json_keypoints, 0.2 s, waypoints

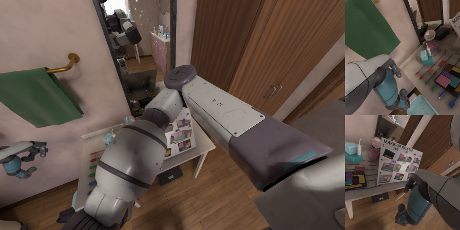R 280 95 217, 1 0 -100, 82 -57 1, 24, tips 24 27 133, 25 89 135, 9 54 92. L 477 498 263, 0 -1 -100, -100 9 0, 25, tips 24 -27 134, 25 -89 136, 9 -55 92. Base. Camera 144 -14 760, 70 -16 -70, -22 -97 0
{"right": {"points": [279.1, 94.8, 337.1, 262.3, 107.4, 216.9, 298.6, 82.0, 217.3], "thumb": [24.0, 27.0, 133.5], "index": [24.7, 89.4, 135.5], "middle": [8.5, 53.9, 92.3]}, "left": {"points": [476.7, 499.7, 383.4, 454.7, 500.5, 263.3, 499.2, 496.4, 263.5], "thumb": [24.4, -26.9, 133.5], "index": [24.7, -89.4, 135.7], "middle": [8.5, -54.5, 92.4]}, "base": [0.0, 0.0, 0.000]}

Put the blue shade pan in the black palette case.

{"right": {"points": [281.2, 91.3, 336.9, 264.0, 104.4, 216.7, 300.4, 78.9, 217.0], "thumb": [24.0, 27.3, 133.5], "index": [24.5, 88.7, 135.4], "middle": [8.5, 54.0, 92.5]}, "left": {"points": [478.8, 496.0, 384.1, 456.9, 497.3, 264.1, 500.5, 493.3, 264.1], "thumb": [23.5, -27.1, 133.6], "index": [24.5, -89.4, 135.6], "middle": [8.5, -53.8, 91.6]}, "base": [29.7, -49.9, 0.000]}
